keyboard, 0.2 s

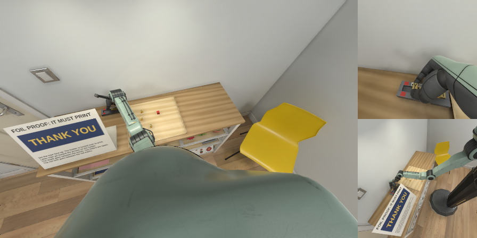R -528 730 555, -55 80 -23, -18 16 97, 7, tips 19 36 149, 21 70 150, 8 54 78, -13 50 69. Base. Camera 791, 0 85 52, 100 0 0

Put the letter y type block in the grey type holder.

> f8 w2 x7
